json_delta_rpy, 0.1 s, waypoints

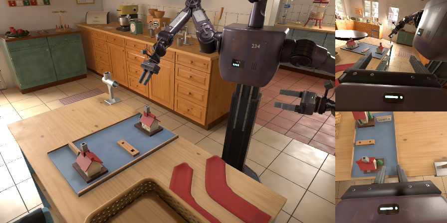R 297 -508 232, 62 -15 -77, -25 -97 -1, 31. L 311 196 318, -4 -100 -7, -100 4 6, 110. Base. Camera 1241 212 712, -75 -44 -50, -51 86 1

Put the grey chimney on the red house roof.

{"right": {"position": {"x": -2.4, "y": -3.8, "z": 2.0}, "rotation": {"roll": -1.1, "pitch": -2.8, "yaw": 0.2}}, "base": {"forward": 0.1, "left": 0.4, "turn_left": 0.0}}
